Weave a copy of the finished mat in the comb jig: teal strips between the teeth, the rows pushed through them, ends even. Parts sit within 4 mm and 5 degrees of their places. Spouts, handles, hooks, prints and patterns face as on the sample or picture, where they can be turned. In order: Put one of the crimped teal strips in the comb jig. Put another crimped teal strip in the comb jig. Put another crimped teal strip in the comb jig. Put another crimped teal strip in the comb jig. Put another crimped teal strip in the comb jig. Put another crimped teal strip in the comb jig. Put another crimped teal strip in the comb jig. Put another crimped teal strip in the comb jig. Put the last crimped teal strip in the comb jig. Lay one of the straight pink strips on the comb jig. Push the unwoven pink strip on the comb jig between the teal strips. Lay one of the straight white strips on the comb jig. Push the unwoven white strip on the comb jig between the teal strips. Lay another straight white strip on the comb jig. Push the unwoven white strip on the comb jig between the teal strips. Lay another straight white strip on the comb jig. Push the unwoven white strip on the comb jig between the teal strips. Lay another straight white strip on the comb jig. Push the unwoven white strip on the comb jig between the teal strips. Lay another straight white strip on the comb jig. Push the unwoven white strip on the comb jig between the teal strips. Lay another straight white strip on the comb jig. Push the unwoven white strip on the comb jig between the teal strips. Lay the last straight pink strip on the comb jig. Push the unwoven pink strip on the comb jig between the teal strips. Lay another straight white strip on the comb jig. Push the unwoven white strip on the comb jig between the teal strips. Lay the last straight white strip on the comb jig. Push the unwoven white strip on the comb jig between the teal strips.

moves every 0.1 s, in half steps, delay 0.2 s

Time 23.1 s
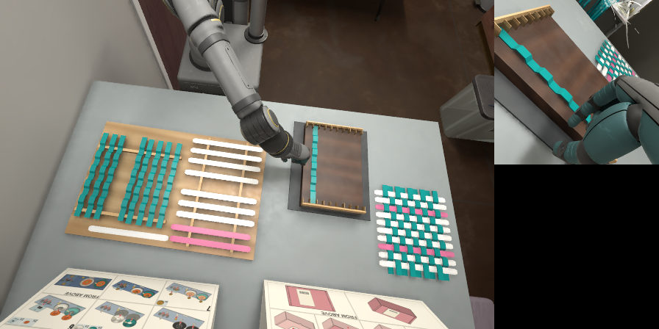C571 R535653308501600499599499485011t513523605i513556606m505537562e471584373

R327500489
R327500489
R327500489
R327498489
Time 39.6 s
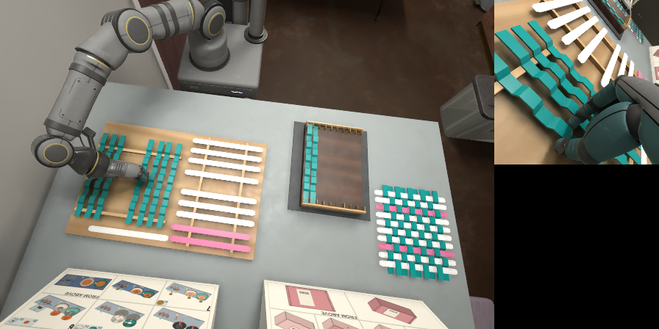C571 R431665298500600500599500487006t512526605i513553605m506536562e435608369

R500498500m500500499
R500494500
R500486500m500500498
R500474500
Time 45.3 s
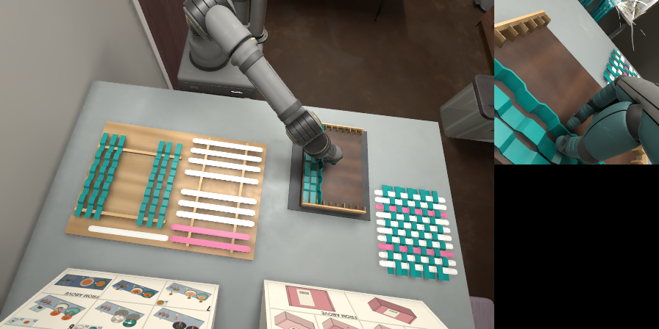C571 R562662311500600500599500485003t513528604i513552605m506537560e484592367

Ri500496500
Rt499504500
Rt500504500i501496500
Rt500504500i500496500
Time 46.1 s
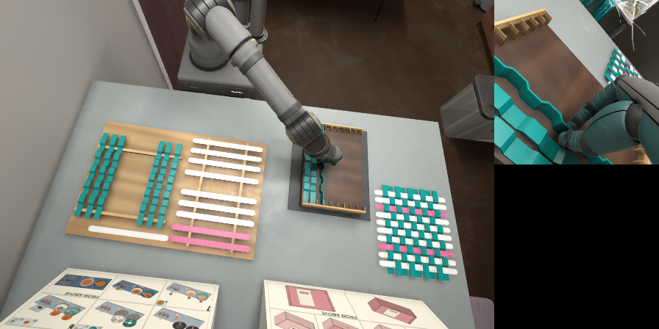C571 R563662311500600500599500485000t513534605i514546606m506537562e484592366

R500498500506496541500t500502499i500499499m500500498
R502500499507498547500
R504500499508498549500
R506498500507500547500
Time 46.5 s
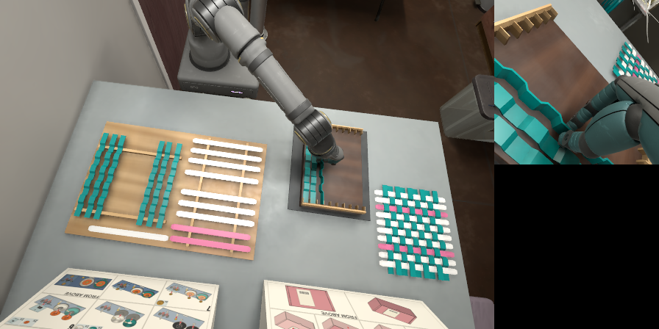C571 R562662312488599502598513487000t513533604i514545605m506537561e490593367

R506498500506500541500
R504498501503500530500
hold
hold
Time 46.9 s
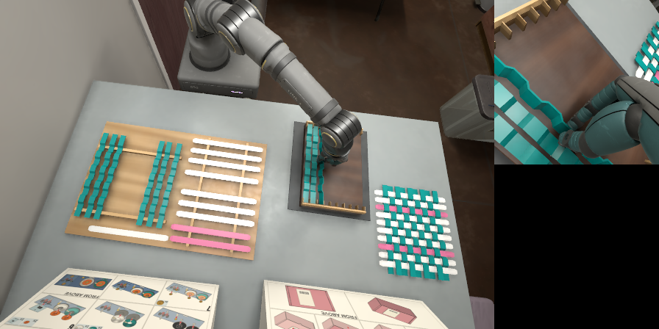C571 R562662311466594505593535489000t513534604i514546605m506537560e502601366

hold
hold
hold
R496500501
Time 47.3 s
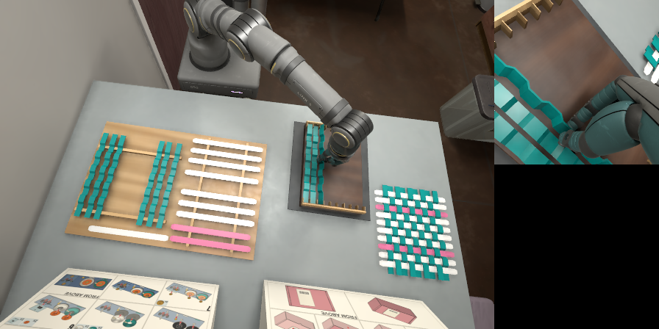C571 R562662311456590506589544489000t513534604i514546605m506537560e506605366

hold
R494500500
R494498500500500498500
R494498500499500489500t500501500i500499500
R494498500497500479500t500499500i500501500
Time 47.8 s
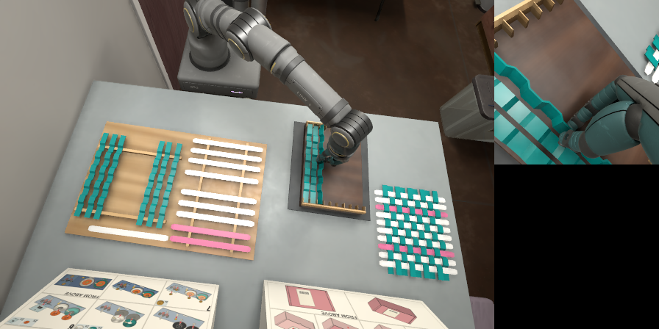C571 R562662312456590506589544489000t513534604i514546605m506537560e505605366

R496498499496500468500t500498500i500502500
R496498499496500460500t500497500i500502500
R496498499495500455500t500497500i500503500
R496496501493502453500t500493500i499507500m500500501
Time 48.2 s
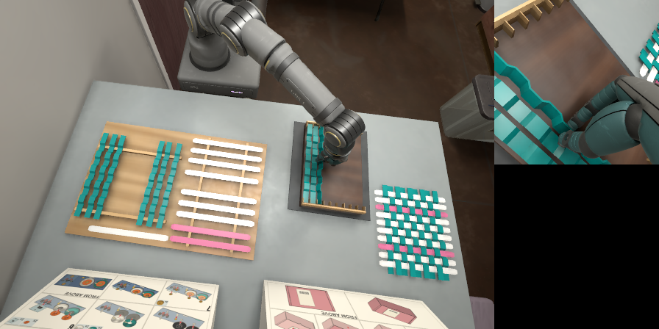C571 R562662312464593505592536488000t512533604i514547605m506537560e501600367

R496496501493502455500t500491500i499510500
R496498501494502459500m500500502
R496498501495502470500i499504500
Ri500501500
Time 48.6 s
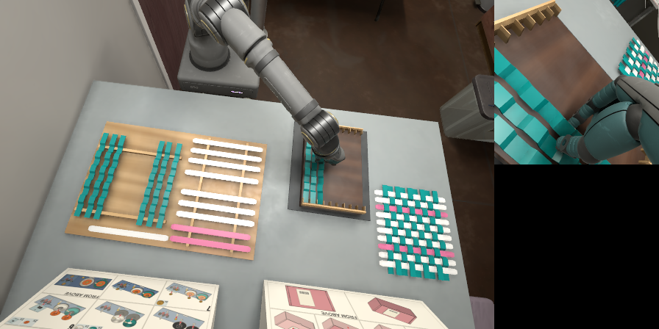C571 R562662311487599502598513487005t512527604i513552605m506537561e490593367

hold
hold
hold
hold
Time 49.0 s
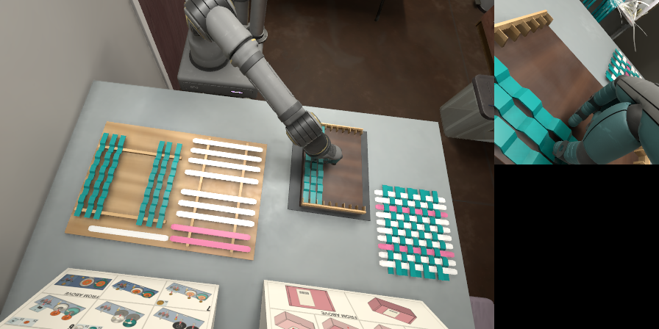C571 R562662312500600500599500486012t513522604i513557605m506537562e484592366

hold
hold
R496498499
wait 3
R498486500t500501500
R496474499
R482460499500510500500
R459456498500522500500
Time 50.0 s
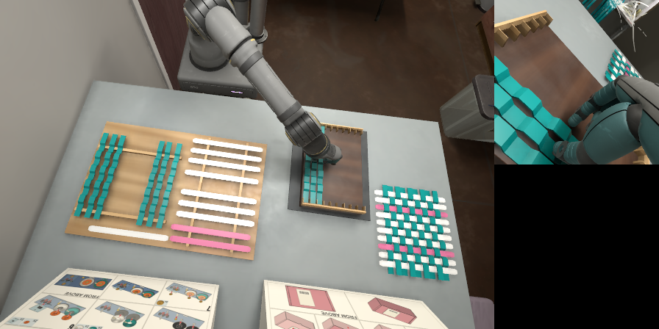C571 R562662311500600500599500486012t513522604i513557605m506537562e484592366

R423460495500544500500
R390468493500564500500t500499500
R364478492500580500500
R345488492500590500500
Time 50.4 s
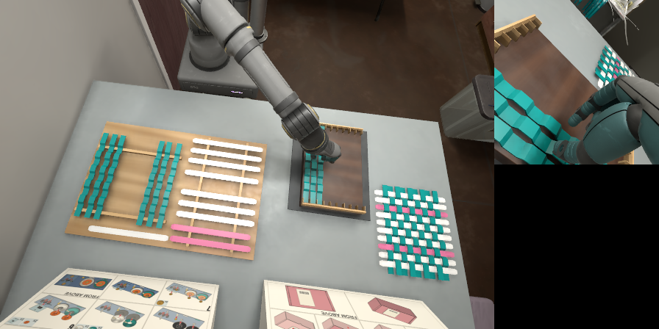C571 R558656311500600500597500477011t513523604i513557605m506537562e482587371

R337494492500594500500
R333498491500596500500
R333498491500596500500
R335498491500598500500
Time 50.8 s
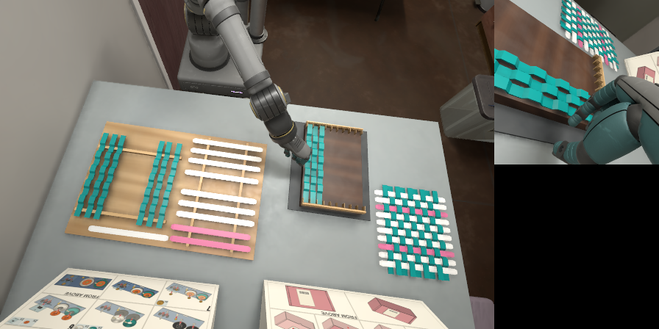C571 R536653309500600500578500438012t513522604i513557605m506537562e476575385

R335498491500598500500
R338498490500598500500
R336498489502596500500
R336498489501596502500
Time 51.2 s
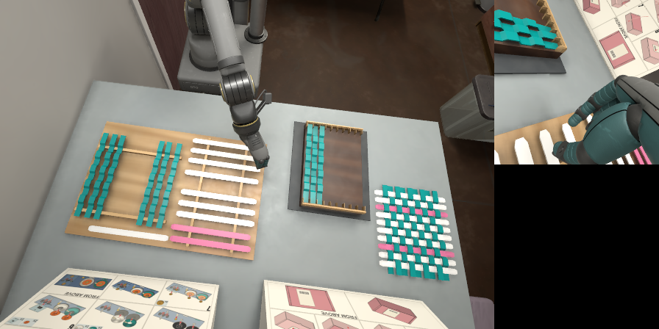C571 R511653308501600500537500407012t513522604i513557605m506537562e476570397

R334498489501596502500
R334498489499598504500
R334498487499598504500
R334500487499598504500
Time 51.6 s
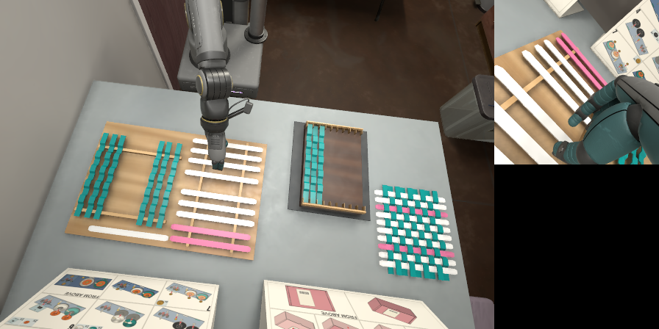C571 R486653306501600501486501401012t513522604i513557605m506537562e476569401

R334500487501598502500
R334500489501598502500
R334498489501598502500
R336500489501598504500
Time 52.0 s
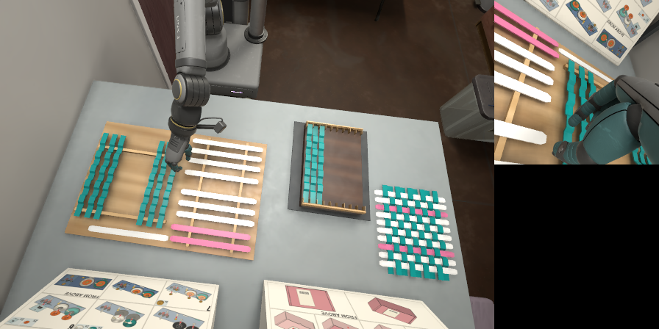C571 R464653305501600500444501417012t513522604i513557605m506537562e475570397

R336502489501598504500
R339506490501596502500
R352512491500588502500
R370520494500576502500
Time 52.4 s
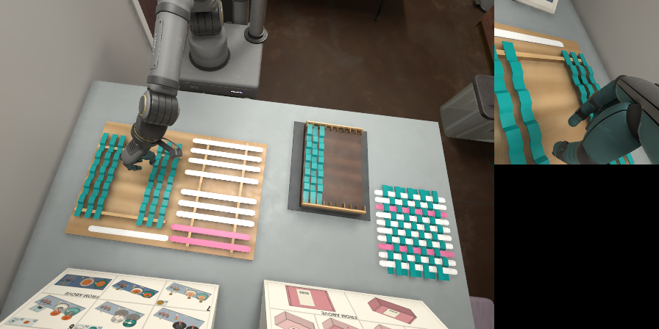C571 R435653302501600500407501463012t513522604i513557605m506537562e474575385

R406528495500554502500
R439530497500534502500
R469522498500518500500
hold
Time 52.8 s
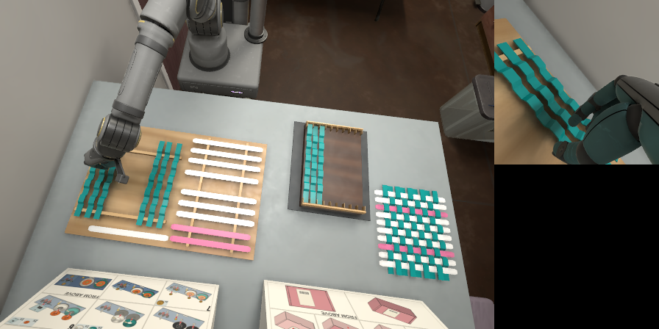C571 R414655301500600500400500505012t513522604i513557605m506537562e470585371

hold
R498502500
hold
hold
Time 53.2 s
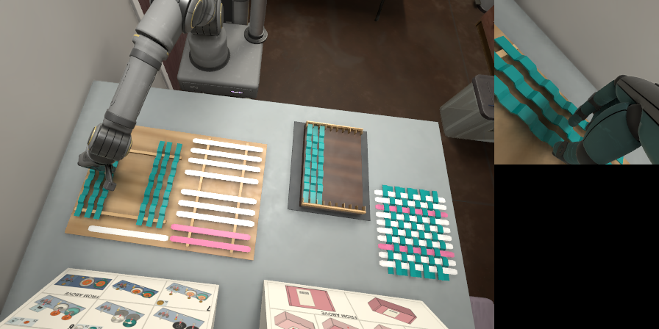C571 R410658301500600500401500513012t513522604i513557605m506537562e468589368

R502510499
R502520499500500502500
R504530499
R502532499
R504524499
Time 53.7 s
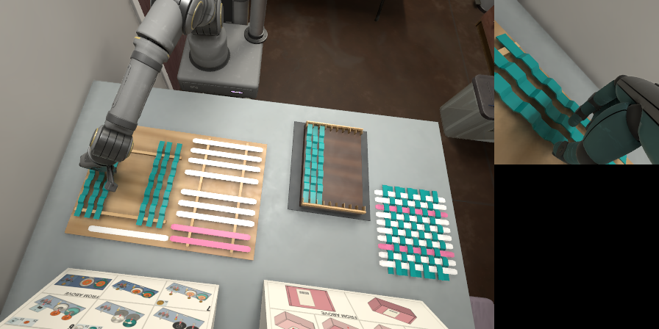C571 R410660301500600500401500513012t513522604i513557605m506537562e468589368

R506516500
R511508499
R511504499
R506504500
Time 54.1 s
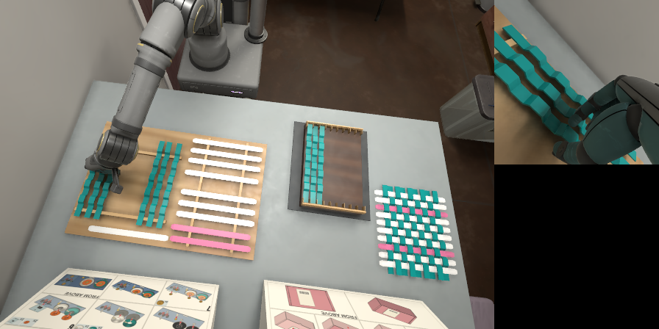C571 R411664300500600500401500513012t513522604i513557605m506537562e469590367

R500506500i500499500
R496506501
R494504500
hold
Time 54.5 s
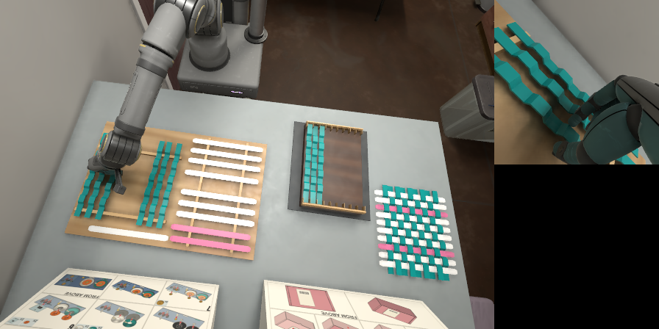C571 R412665300499600500401499513012t513522604i513556605m506537562e469590367

hold
hold
Rt500505500i500496500
hold
Ri500495500
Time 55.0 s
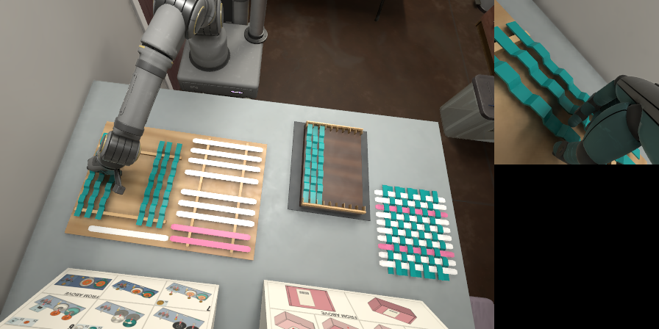C571 R412665300500600500401500513012t513522604i513556605m506537562e469591366

Rt500505500i500495500
Rt500501500i500498500
Rt500502499
R500496500m500500499
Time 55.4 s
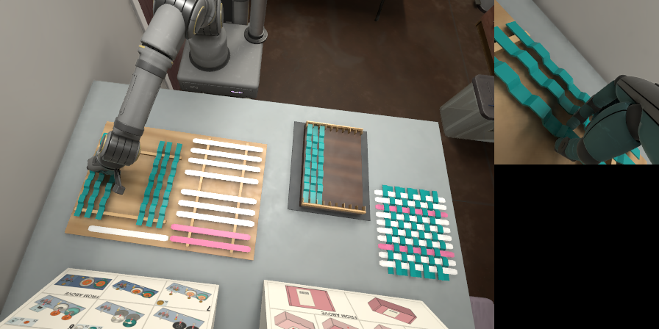C571 R412665300500600500401500513006t513526605i513552606m506537562e469591366

R500490500m500500498
R500480500i500498499
R500470500
R500466500
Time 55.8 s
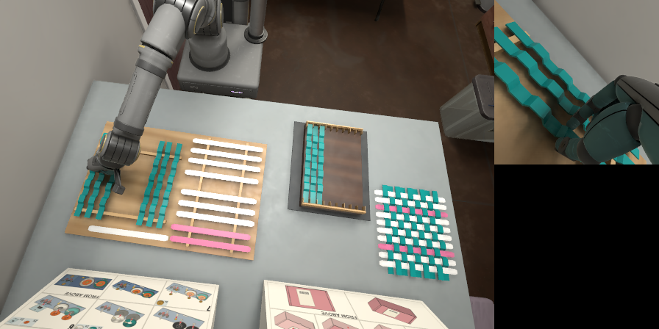C571 R412665300500600500401500513005t513527604i513552606m506537561e469591366

R500466500
R498474500
R498484500
hold
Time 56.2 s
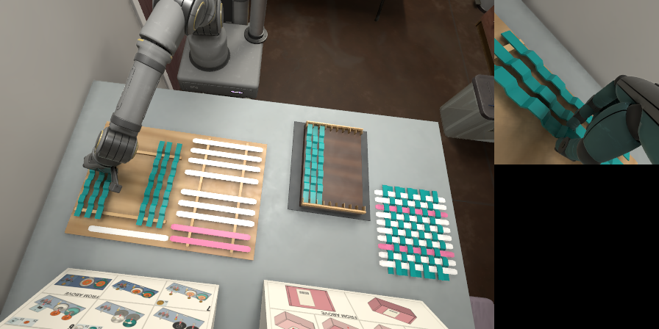C571 R412660300500600500401500513005t513526604i513552605m506537560e469589368

hold
hold
R504488501500498500500
R510476501500492500500
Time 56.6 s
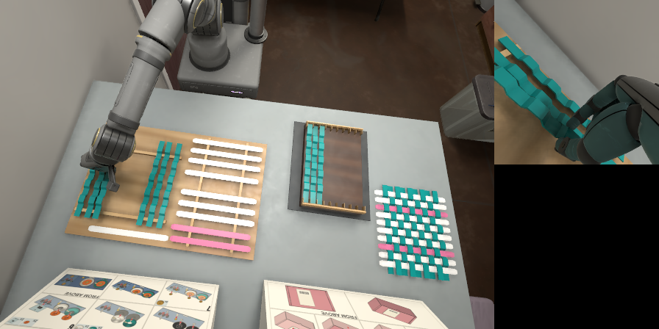C571 R412658300500600500401500513005t513526604i513552605m506537560e469589368

R536462503500478500500
R567456503500460500500
R606460504500440500500
R633470505500424498500
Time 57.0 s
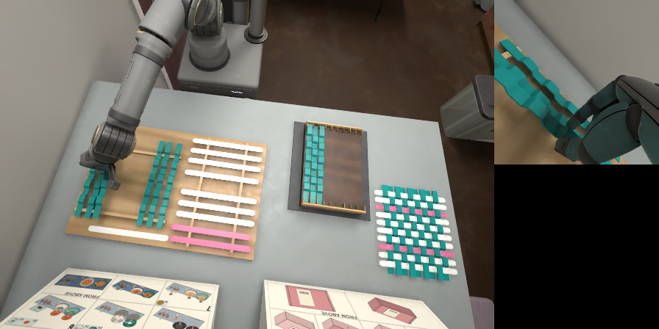C571 R413656300500600500400500510005t513526604i513552605m506537560e470587370

R649482507500412498500
R657490507500408498500
R661496508500406500500
R661498508500406500500
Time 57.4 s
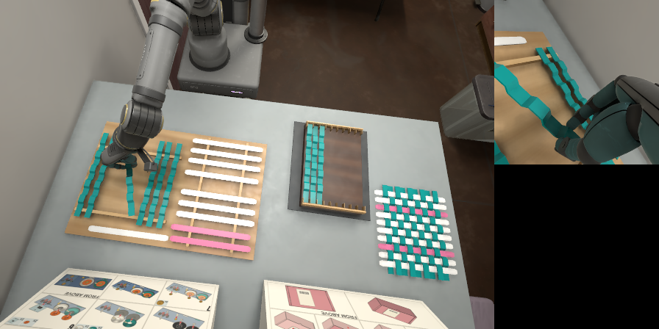C571 R431650301500600500403500475005t513526604i513552605m506537560e475577382

R661500508500406500500
R661500508502406499500
R661500508502406499500
R661500508500406498500
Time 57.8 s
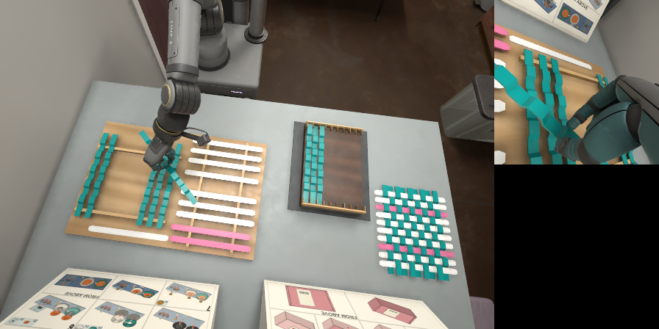C571 R456650302499600500428499431005t513526604i513552605m506537560e476571394

R659500507500406498500
R659500507500406498500
R660498505500406498500
R660498505500406498500
